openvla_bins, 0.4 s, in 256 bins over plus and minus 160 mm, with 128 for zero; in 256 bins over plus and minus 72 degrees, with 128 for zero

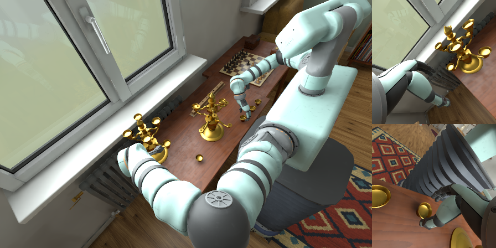R 352 -54 1081, 11 61 79, 35 72 -60, 57, tips 13 4 104, 20 74 105, 5 75 105. L -182 150 666, 12 61 79, 76 46 -47, 70, tips 12 2 105, 20 -80 105, 5 -80 105. Base. Camera 909, -11 -61 -79

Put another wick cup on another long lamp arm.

130 139 142 128 128 128 152 128 131 128 128 125 128 128 125 128 128 128 128 128 128 128 223 128 128 128 128 128 128 128 128 128 128 128 128
